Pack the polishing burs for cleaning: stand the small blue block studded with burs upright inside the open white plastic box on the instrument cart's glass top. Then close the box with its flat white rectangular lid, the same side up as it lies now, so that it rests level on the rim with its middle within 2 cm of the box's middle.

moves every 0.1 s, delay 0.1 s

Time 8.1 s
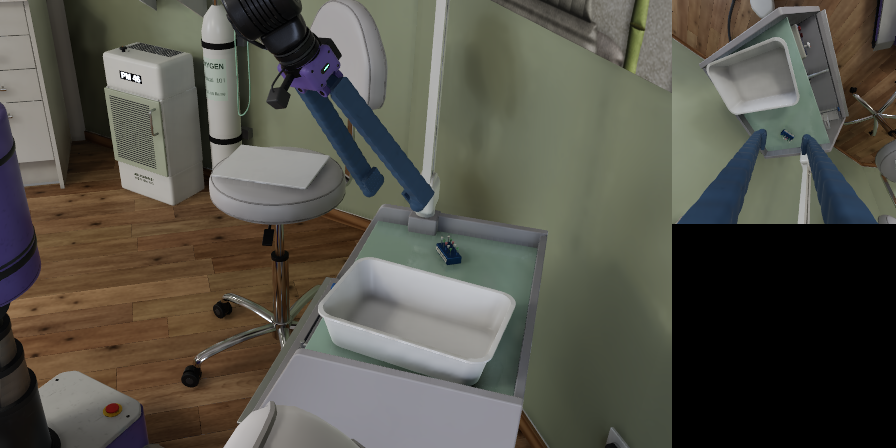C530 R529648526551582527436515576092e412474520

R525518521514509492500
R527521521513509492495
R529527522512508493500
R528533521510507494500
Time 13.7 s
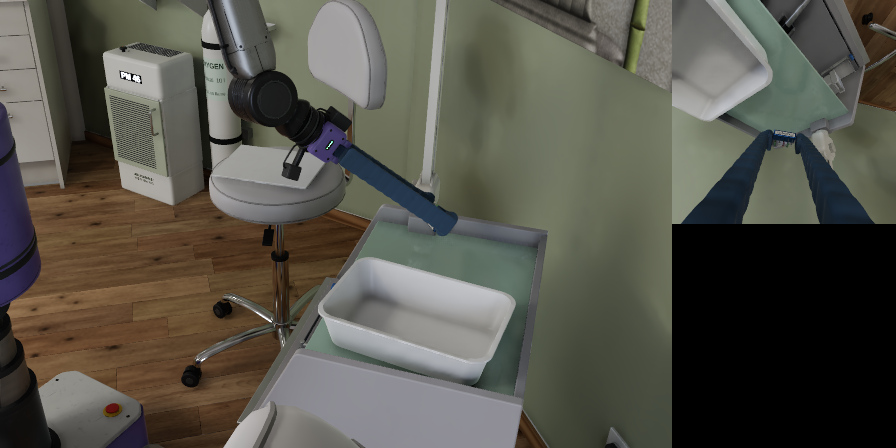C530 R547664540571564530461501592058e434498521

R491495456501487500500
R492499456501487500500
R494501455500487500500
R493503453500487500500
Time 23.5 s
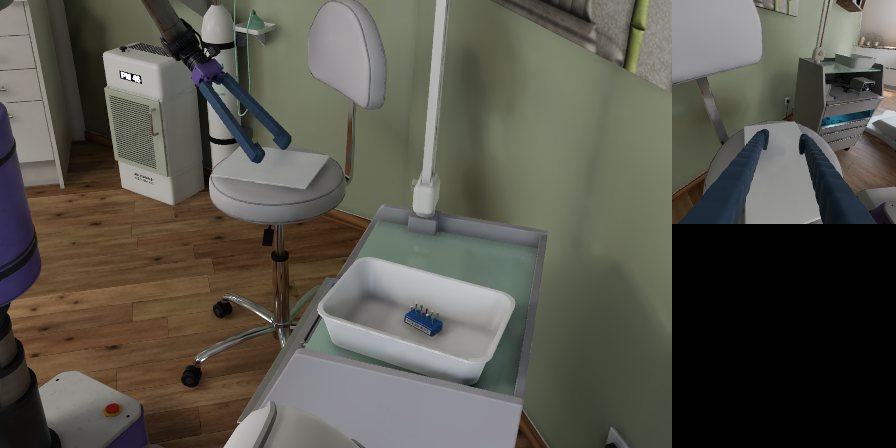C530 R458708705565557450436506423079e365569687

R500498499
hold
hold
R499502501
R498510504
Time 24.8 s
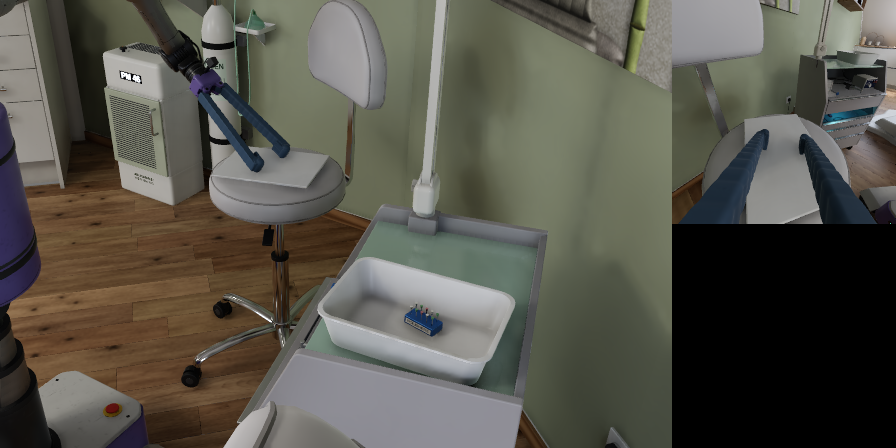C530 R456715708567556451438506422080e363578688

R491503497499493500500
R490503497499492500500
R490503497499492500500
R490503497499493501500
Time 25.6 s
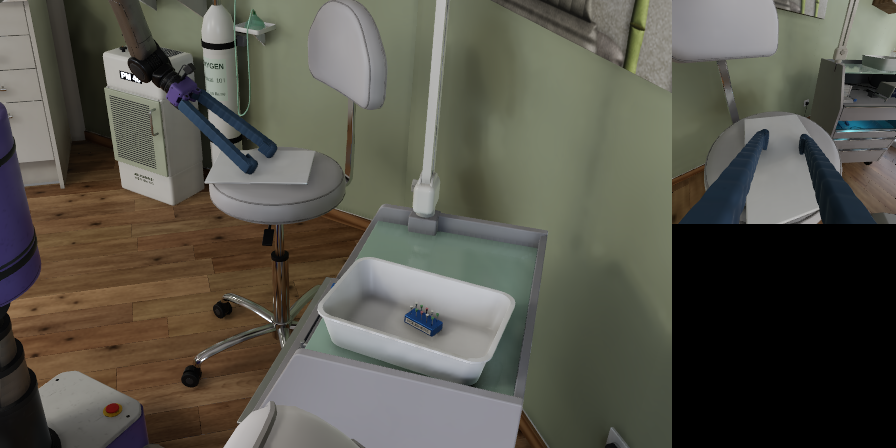C530 R449716707578554467457506410080e354564689

R491503497499493501500
R491503497499493501500
R490503497498493500500
R490503497498493500500
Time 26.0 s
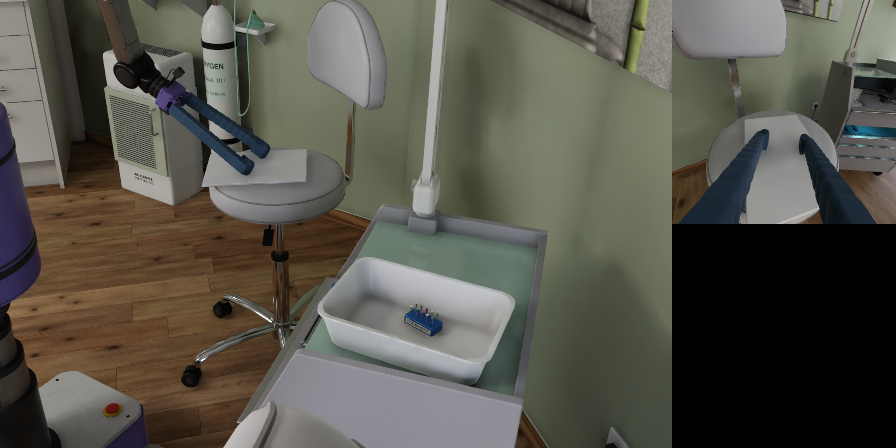C530 R446716706581553475468505405080e350560690

R491503497499492500500
R491503497499493501500
R491503497498494501500
R493503498498494500500
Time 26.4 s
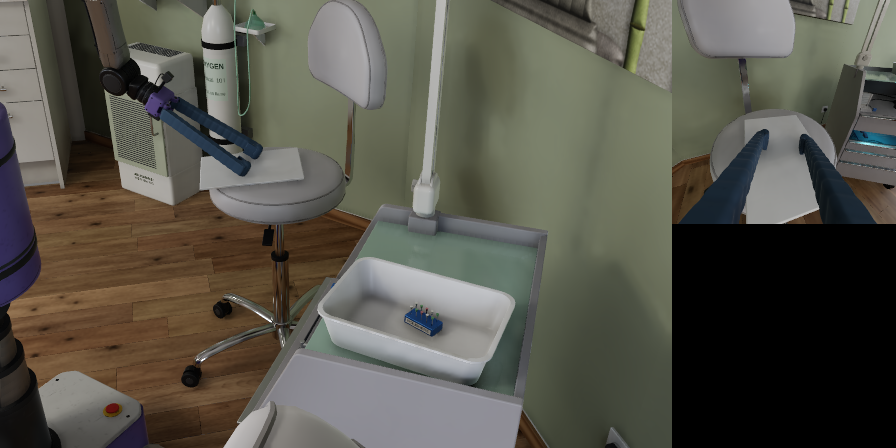C530 R442716705584552484479505402080e347558690

R494503498499495500500
R495503498499497501500
R497502498499498501500
R498502498
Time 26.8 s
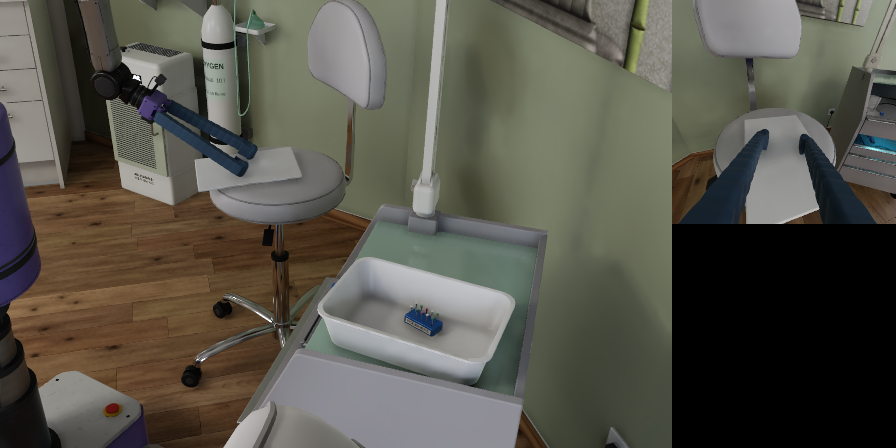C530 R439716705585551490486504401080e345557690

hold
hold
R493491498502501499490
R486484497506502498490
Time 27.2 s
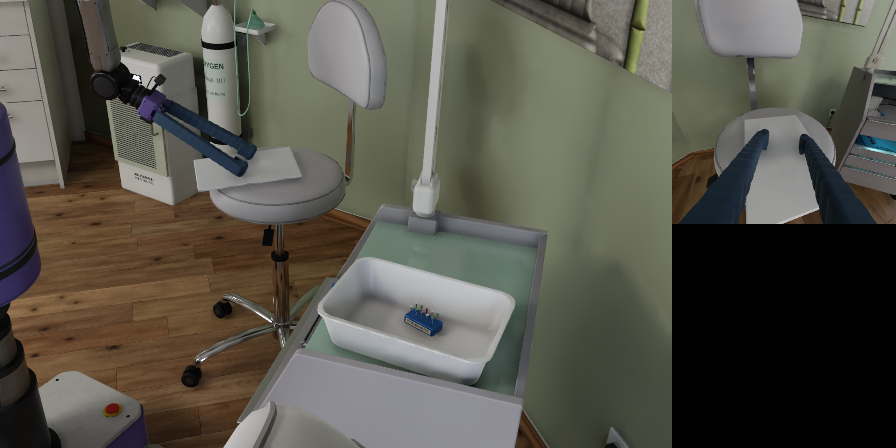C530 R439716705585551490487503401080e344557690

R481478496510503496475
R477478496513504494482
R475487497514504493500
R475496497515505493500
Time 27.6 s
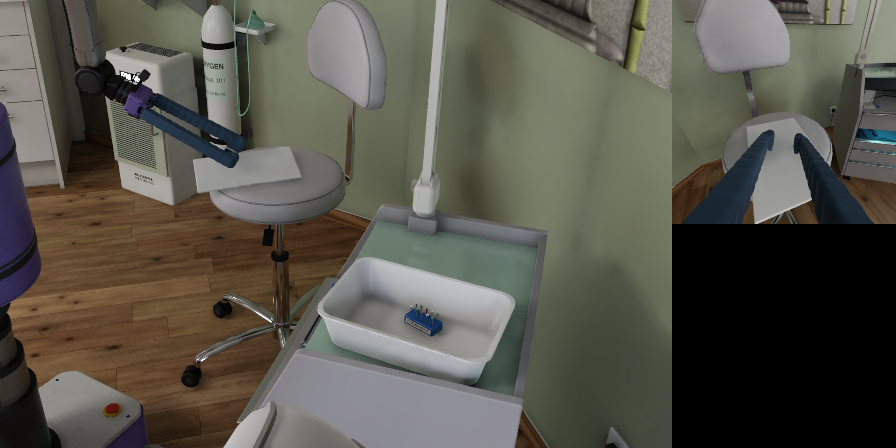C530 R431709704588548495484519403052e336551691

R477499496516505492500
R476500496516505492496
R475500496515505493500
R476500497515505493500
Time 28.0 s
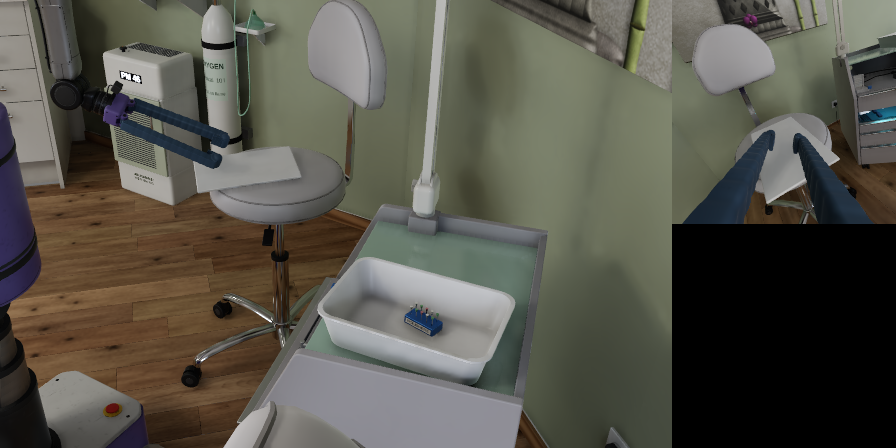C530 R420708703592539499481543412048e323559693

R476500497516505493500
R476500497516505492496
R476500495515505492500
R476500496516504493500
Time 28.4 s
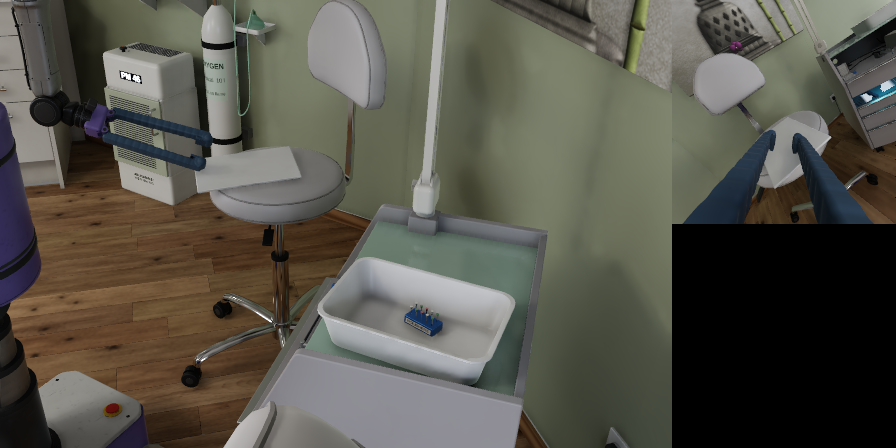C530 R410709702596528500481565427044e309570694

R476499497516504493500
R476500496516504493496
R476501497516505493500
R479502497515505493500
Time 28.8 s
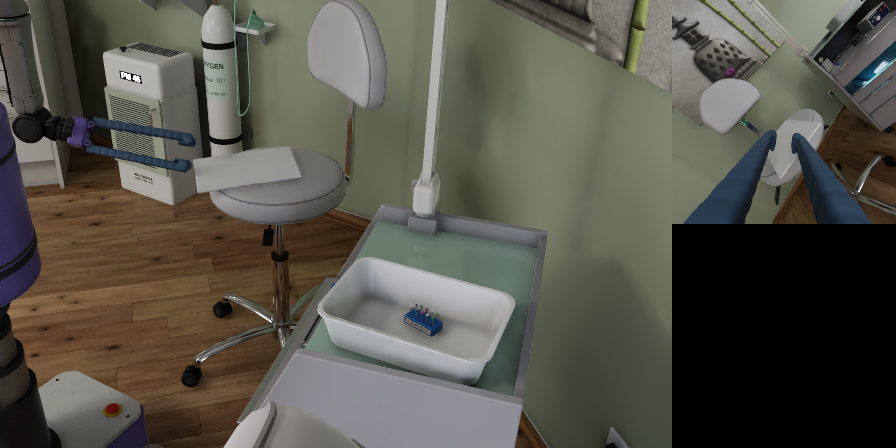C530 R399709700598518499484583446040e296582692

R486507497515504493500
R493512498516504493500
R498516499516504492500
R500518499516503492500
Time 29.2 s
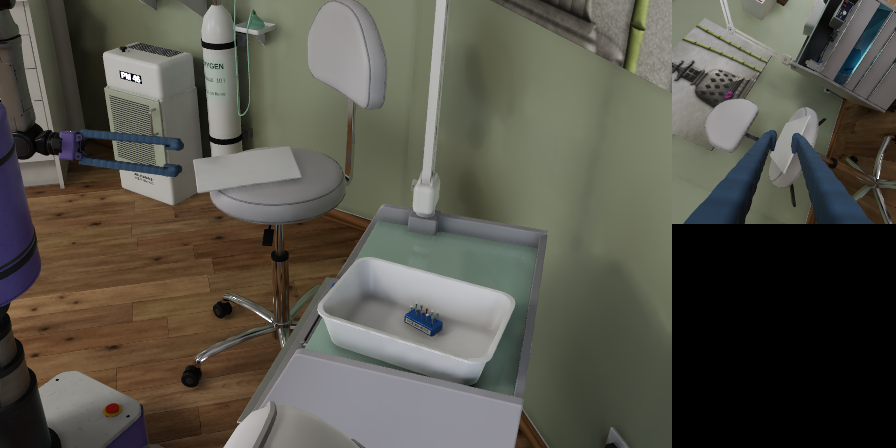C530 R392713699600508494491595469040e290597690

R501518498515503493500
R502516499513502495500
R501512500510501496500
R501509499508500496500
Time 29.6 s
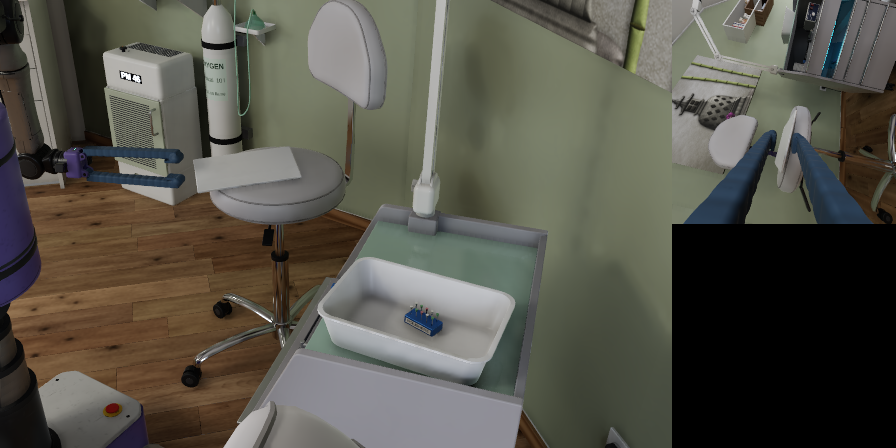C530 R393721699599499488500600491040e293616687

R500506499506500498500
R500503499503499499500
hold
hold
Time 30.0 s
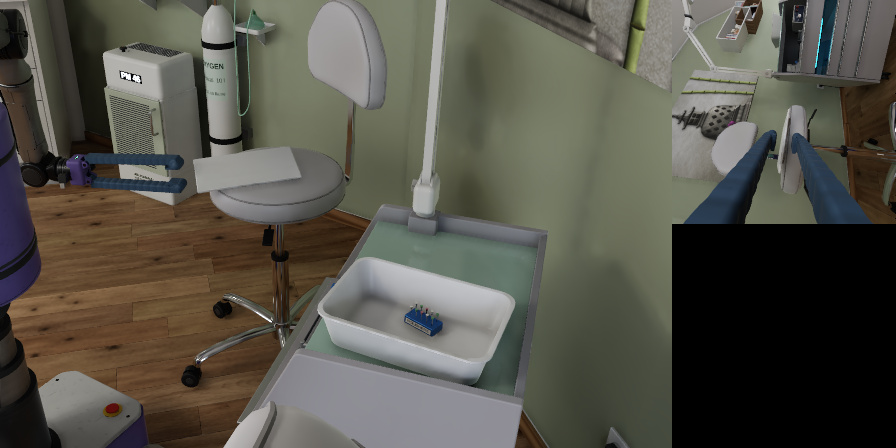C530 R393725699599496486504600500040e294624685

R500499500501500500500
hold
R500498500500500500500
R501498500500500500497
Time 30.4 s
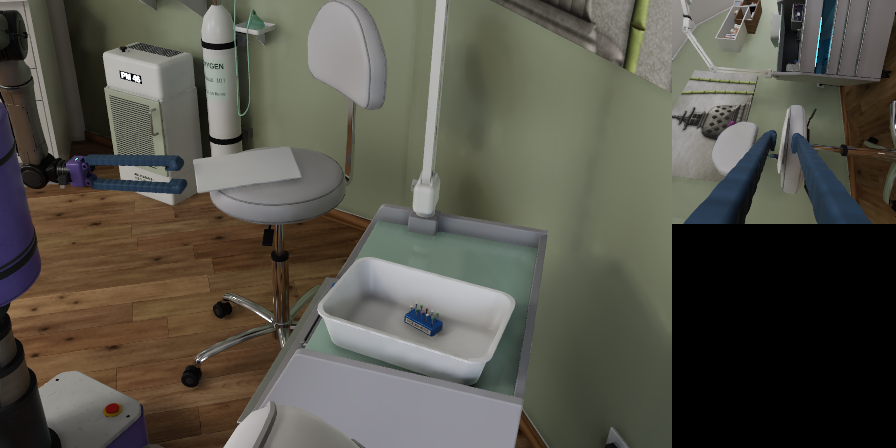C530 R393725699599496487504600501040e294624684

R508498499501500500500
R516499497502499500497
R520499497502499500500
R521498497502499500500
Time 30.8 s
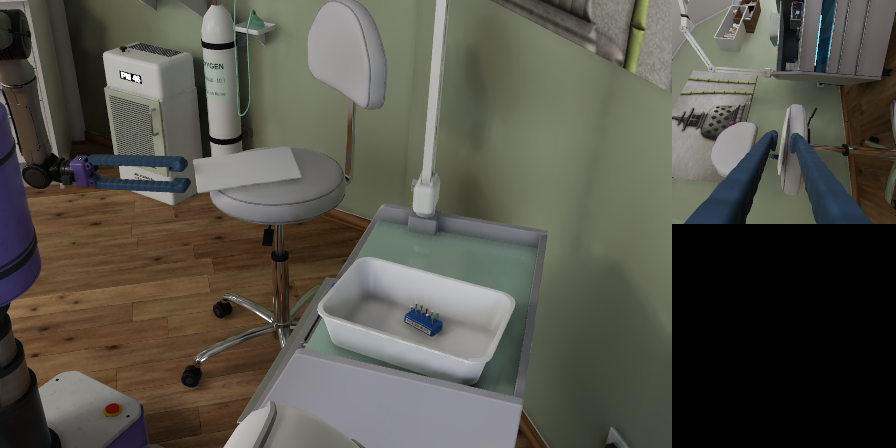C530 R397725699599496487504600503034e297624685

R517498498502499500500
R512499498502499501500
R506499499
R502498499500500500497
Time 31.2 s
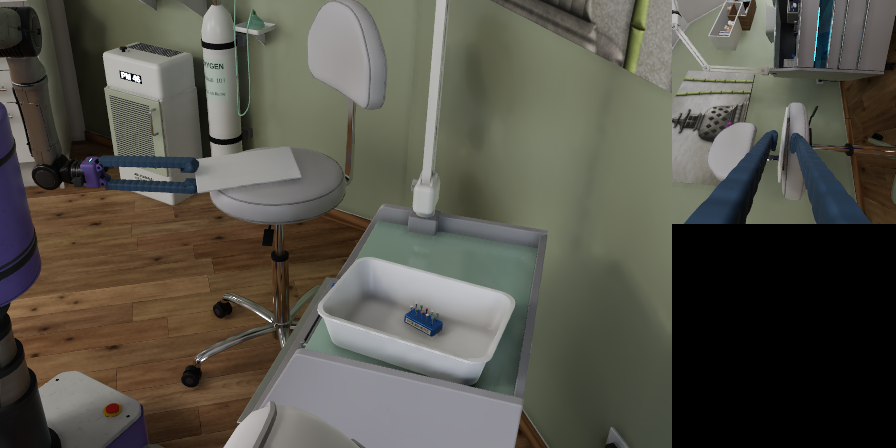C530 R404725698599497488503600506034e302622687

hold
R499498500500500500467
hold
hold
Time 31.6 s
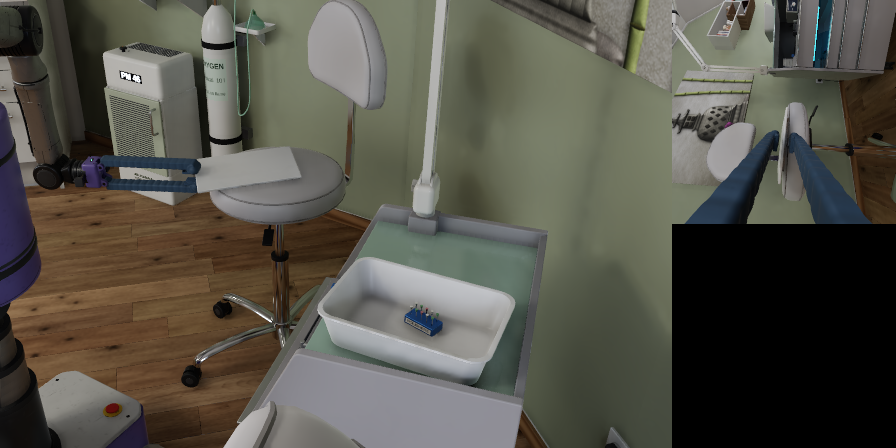C530 R405725698599497488503600506015e303622687

hold
hold
hold
R500488499499500499500
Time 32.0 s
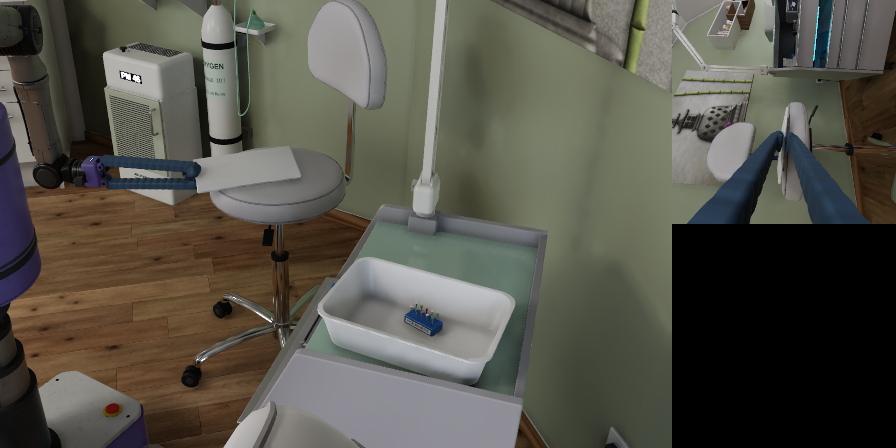C530 R405725698599497488503600506005e303621687

R500475497497500499500
R501464491497502499500
R503459482497504498500
R507462471497505498500
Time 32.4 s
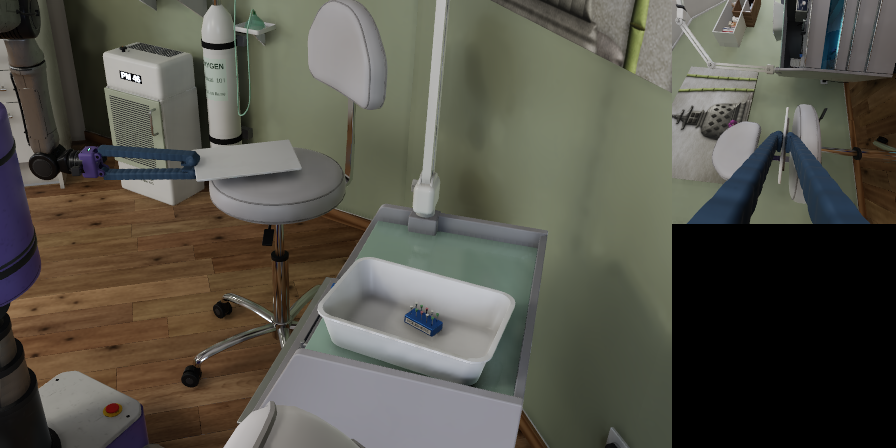C530 R405714695599497489503600502005e302612689

R509467461499506497500
R509470455500507497500
R509473453500507498500
R510473453500507499500
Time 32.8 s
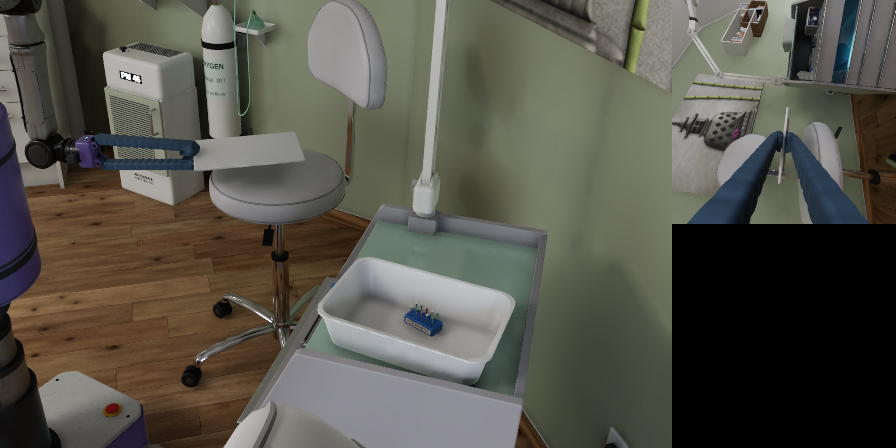C530 R409700678599496484504600499005e304597692

R510473454500507498500
R509474454500507498500
R509474453500507498500
R510473453500507498500
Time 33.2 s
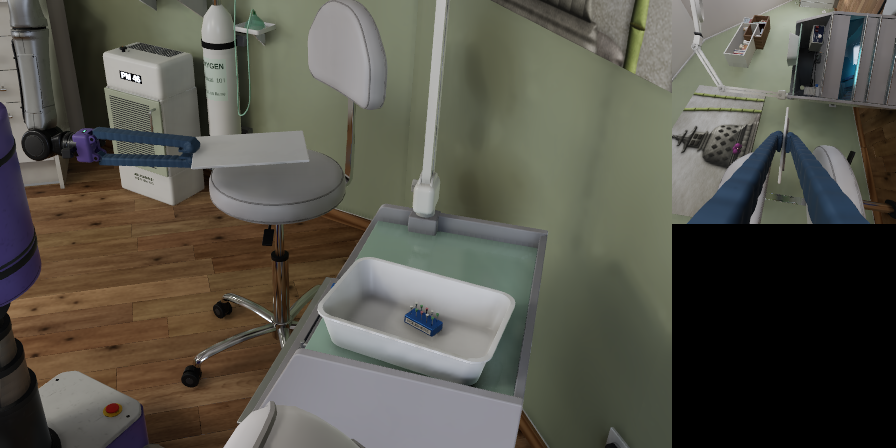C530 R413689658597496478504600499005e309586694

R510473453500507499500
R509473453500507499500
R509474453501507498500
R510475454500507498500
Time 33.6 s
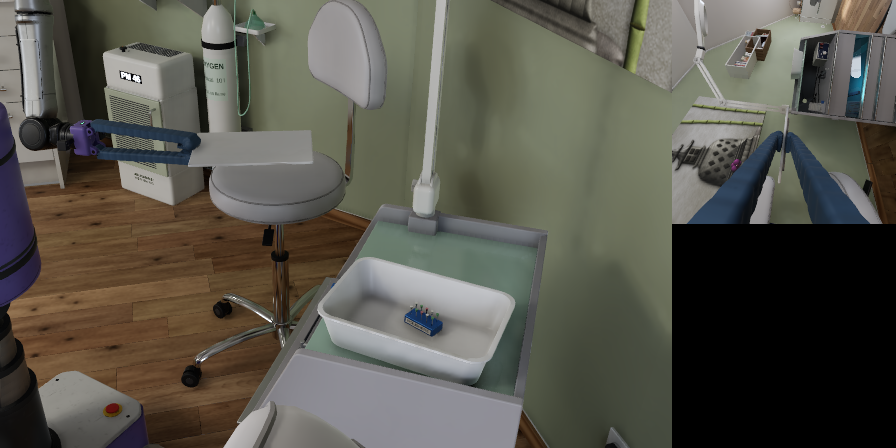C530 R418677637596497471503600499005e315577694

R511476453500507498500
R513477452500506498500
R514478452500506498500
R515481452500507498500
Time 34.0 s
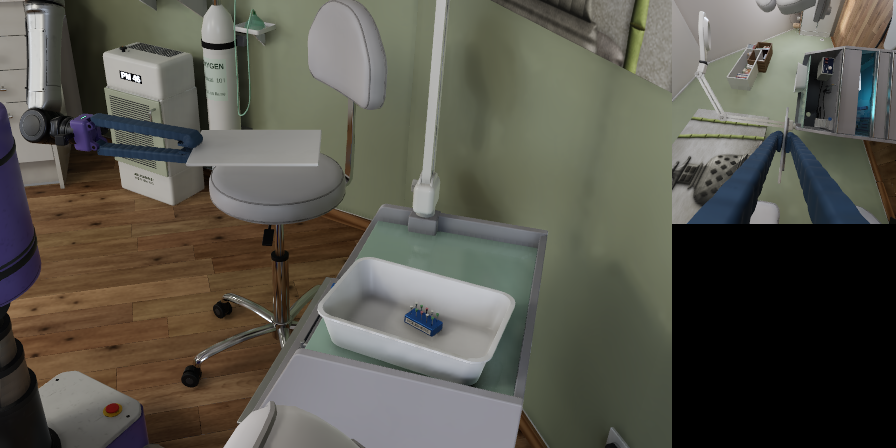C530 R423667617593496464504600499005e324571694

R517484452500507499500
R520486452500506499500
R521487452500506499500
R522490453500506499500
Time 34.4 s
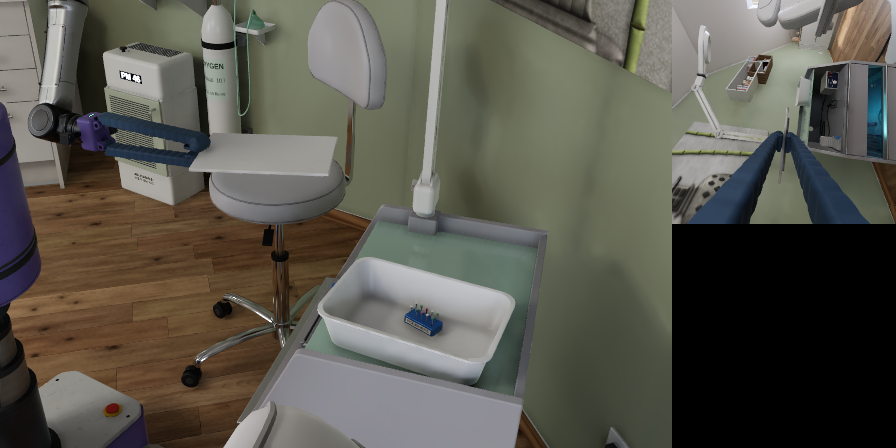C530 R431661596590496456503600499005e342569692

R523492453500506499500
R524494453499505499500
R525496454499505499500
R525498456500505499500
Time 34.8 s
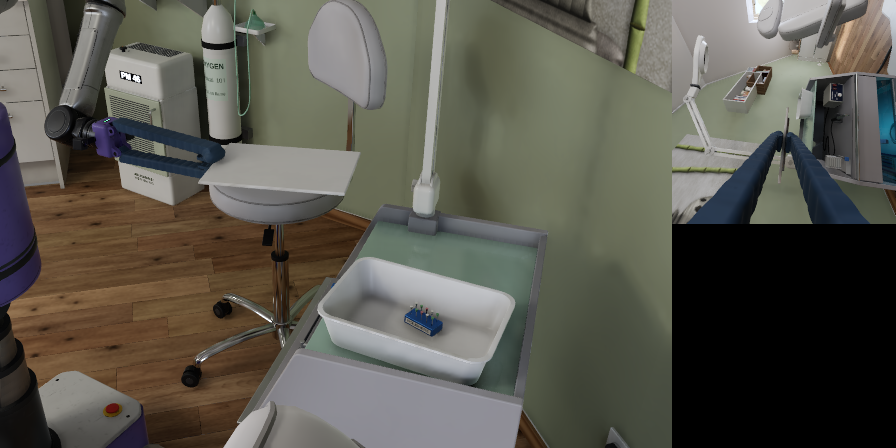C530 R442658575586496449503600498005e370571685

R526499458500505499500
R525499459500504499500
R525500460500504499500
R525500460500504500500
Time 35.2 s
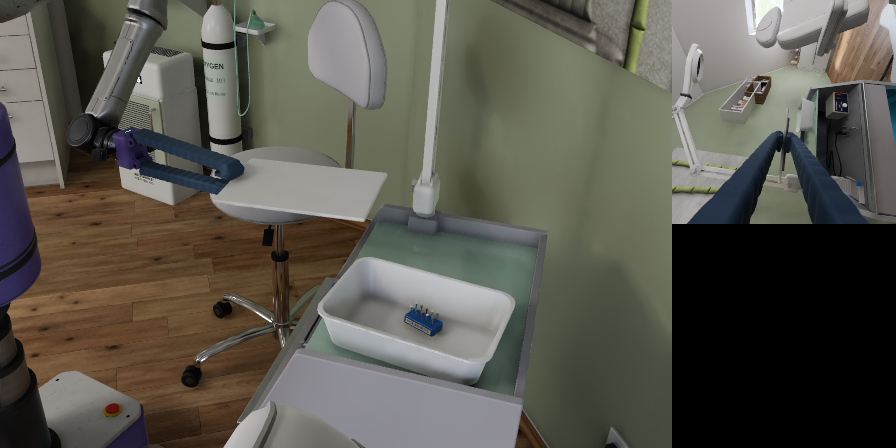C530 R454658556581496442504600498005e400573670

R525499459500504500500
R526499459500503499500
R526500460500503499500
R527500460500503500500
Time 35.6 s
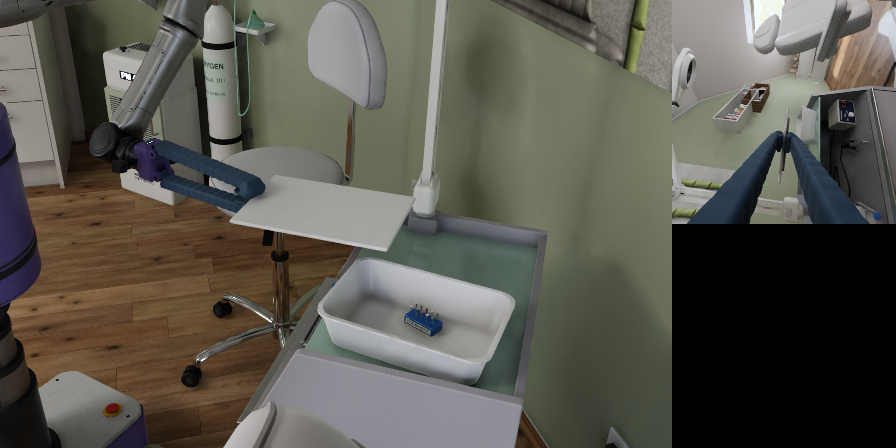C530 R465659538577496436504600498005e426572647

R528500461500503500500
R530501460500503499500
R531502460499502499500
R532502460500502500500
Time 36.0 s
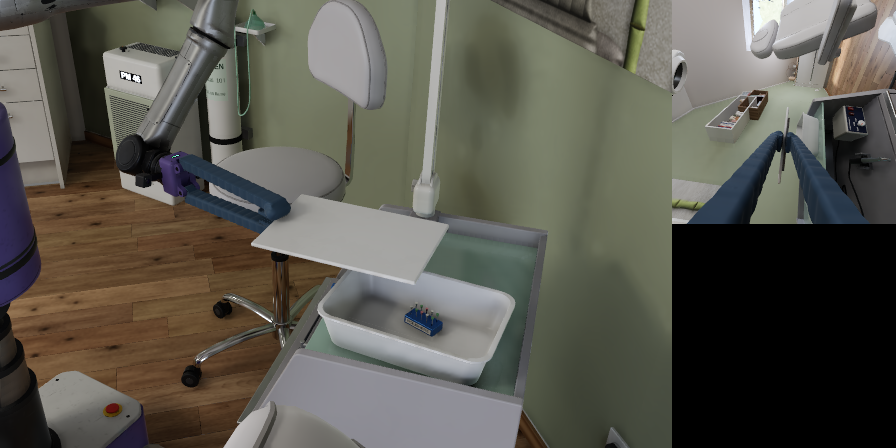C530 R478660521573495431504600497005e445569620

R531502463500501500500
R529501469500501500500
R524502476
R518501482500500500500
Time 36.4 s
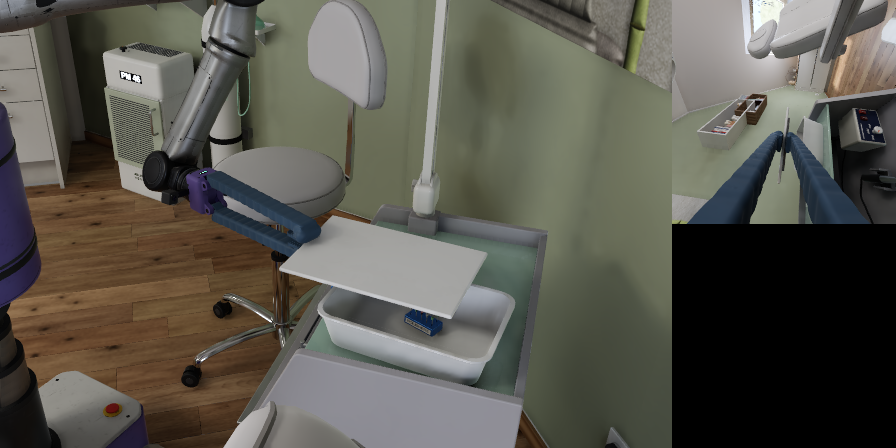C530 R491661505570495429503600497005e456566594

R512500489
R508499493
R503499497500500500500
hold
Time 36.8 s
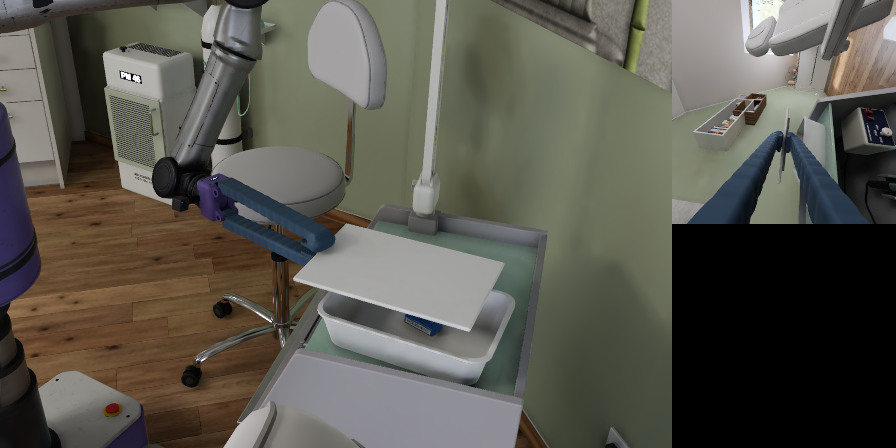C530 R496662500570496429503600497005e458565584

R500498501500500499500
R500498500
R500501499
R499507500
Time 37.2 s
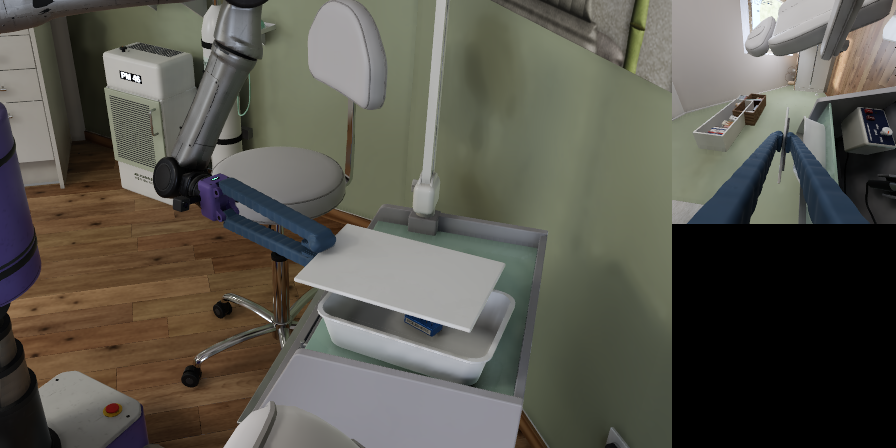C530 R496662500570496429503600497005e458564584

R499514501
R500517502
R500517502
R499514501
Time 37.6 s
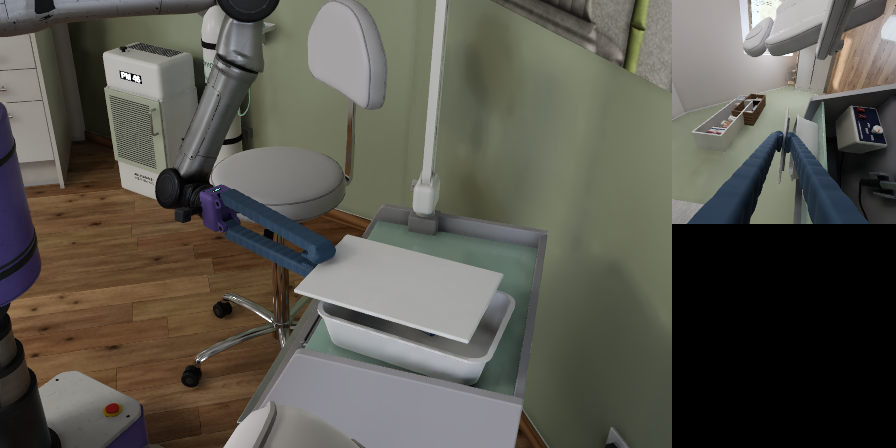C530 R496669501570495428504600497005e459571585

R500510500
R500505500
R499500500500500500518
hold
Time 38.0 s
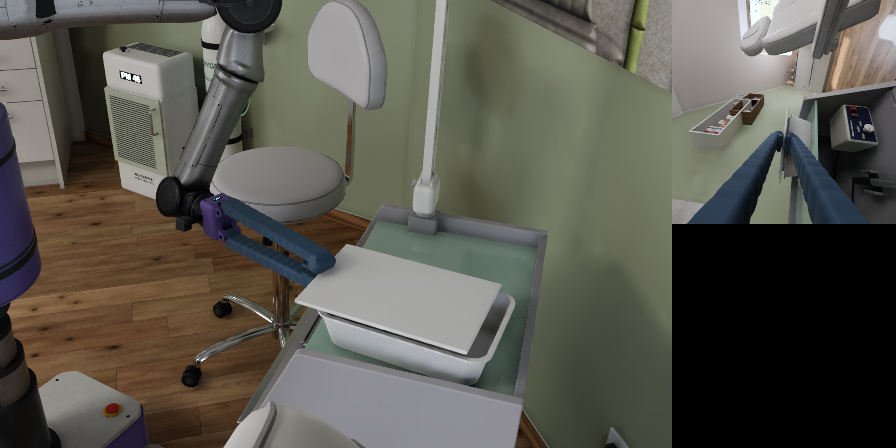C530 R496673501570495429503600497005e459576586

hold
hold
hold
hold
R490499504
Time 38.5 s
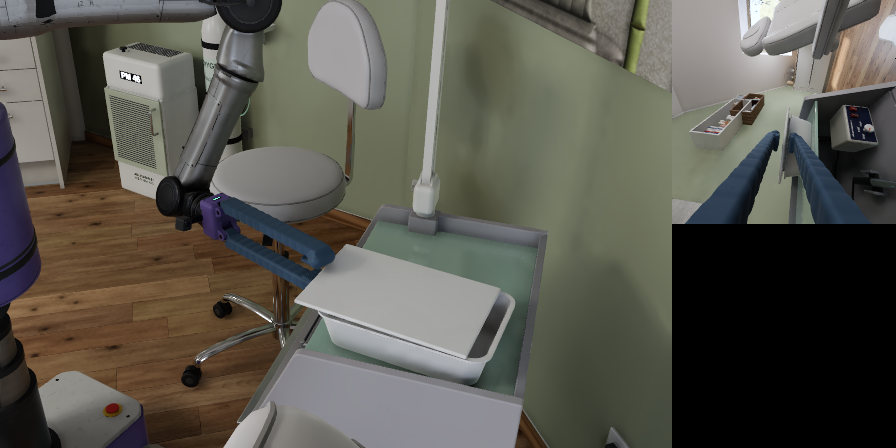C530 R496673501570495428503600497024e459576586

R481498508500500500496
R483492505
R491487497
R501490493
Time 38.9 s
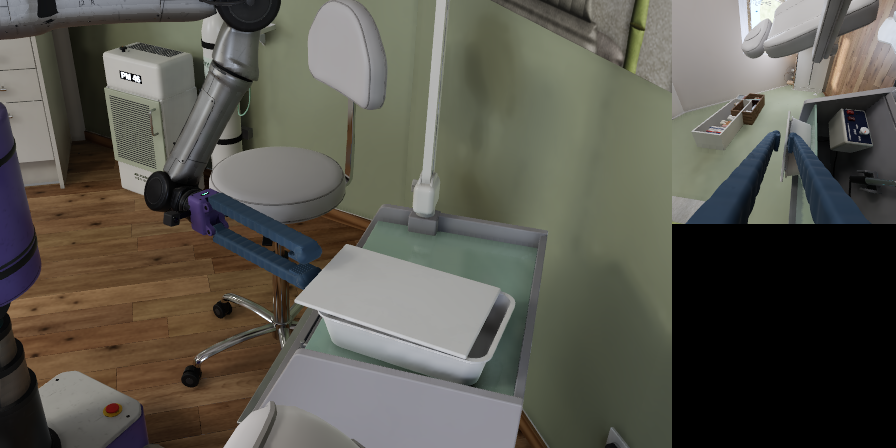C530 R490671503570496429503600497020e458577590

R508495493
R512498492
R513499493
R511499495
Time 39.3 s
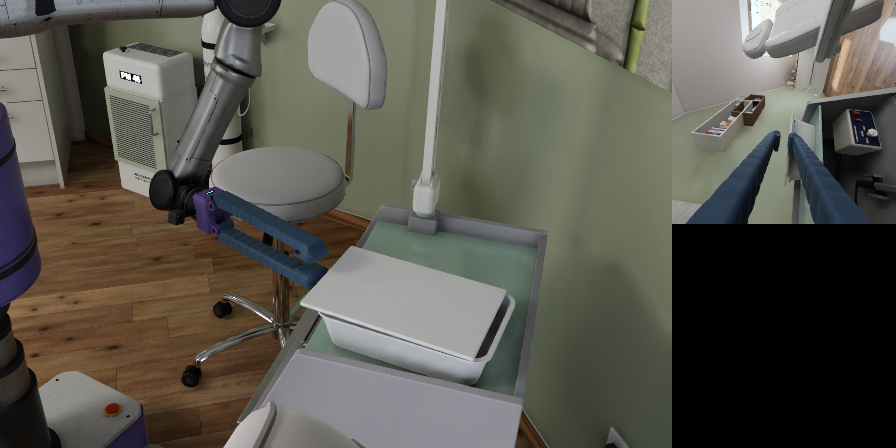C530 R494669500569495428503600497020e459573586

R509498495
R505498497
hold
hold
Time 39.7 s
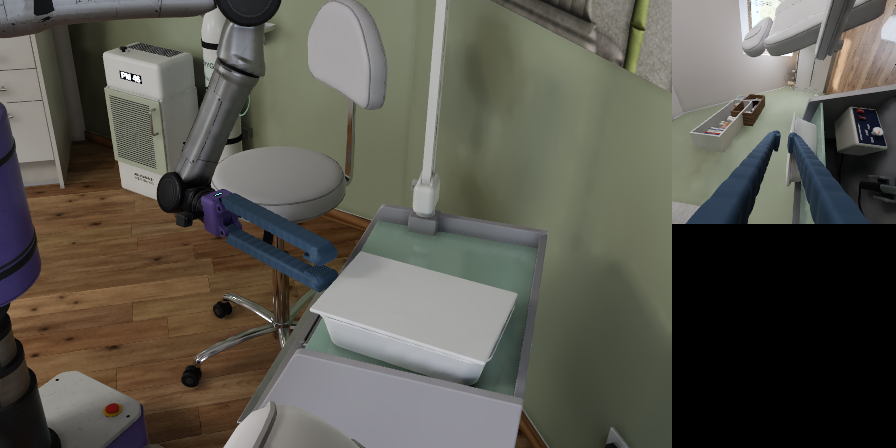C530 R497669499569495428503600497020e459572582

hold
R492496507500499500509
R483491516500499500532
R476482523
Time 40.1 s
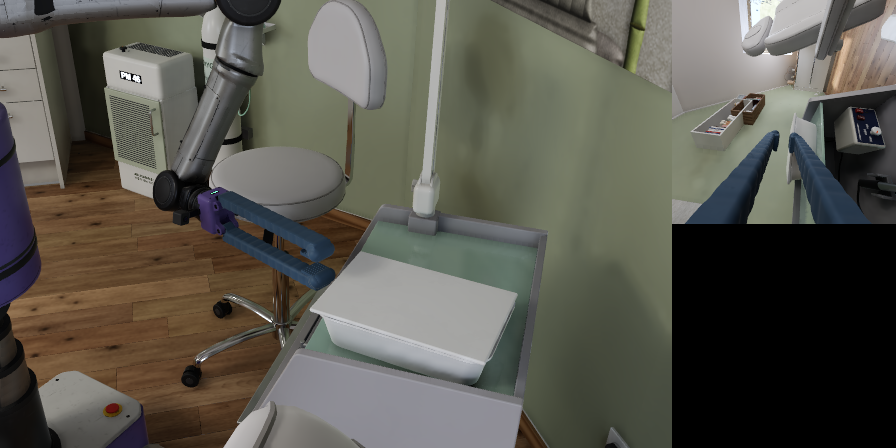C530 R494668501570495429503600497036e459572584

R473475525500501499523
R474471524
R479472521500502499512
R485479514
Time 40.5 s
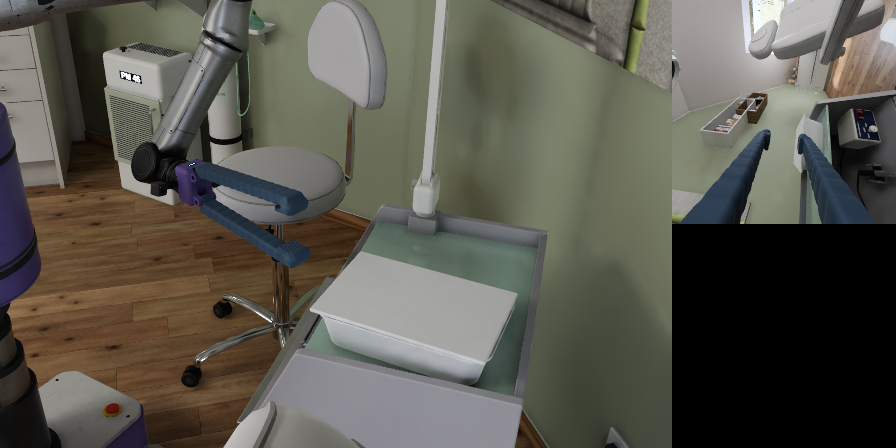C530 R484658512571496430503600498077e453566601

R490485509
R495493503
hold
hold
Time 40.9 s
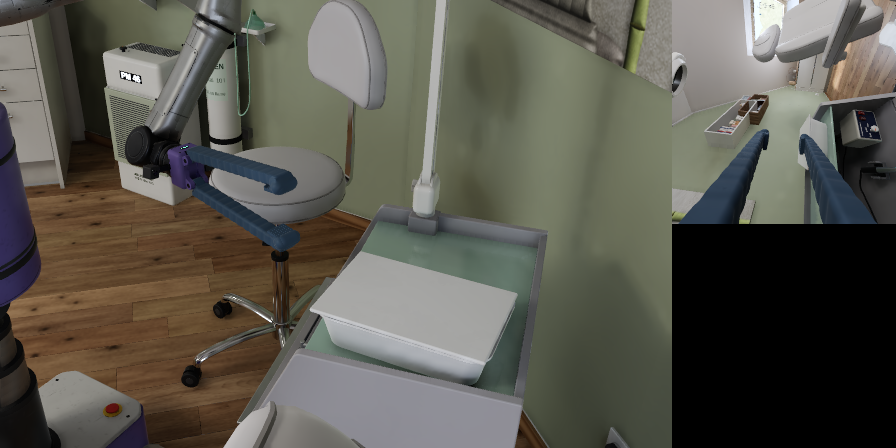C530 R480653516570496429504600498080e449559610

hold
hold
hold
hold
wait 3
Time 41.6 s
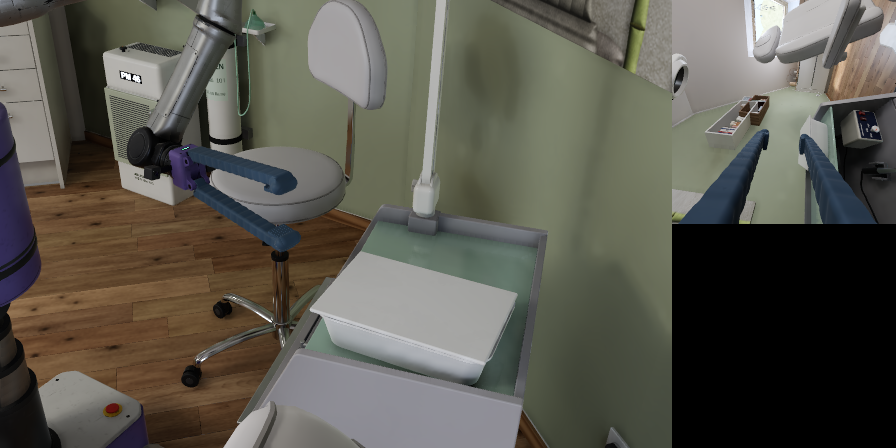C530 R480653515570495429504600497080e449560610

hold
hold
hold
hold
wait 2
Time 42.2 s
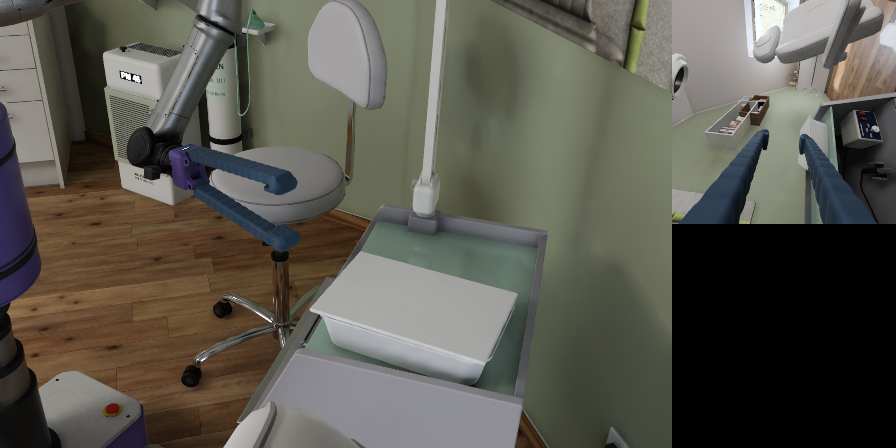C530 R480653515570495429504600497080e449560610

done
